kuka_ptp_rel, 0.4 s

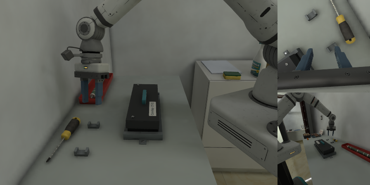R joints -63 42 86 21 53 106, 287 578 118, -24 15 -96, 81 57 -11, 50. Torso joints 549. Base. Camera -323 661 422, 84 -35 -43, -39 -92 -2

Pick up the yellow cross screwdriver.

PTP_REL {A1 3.08, A2 12.31, A3 -15.68, A4 7.14, A5 5.63, A6 -23.58}
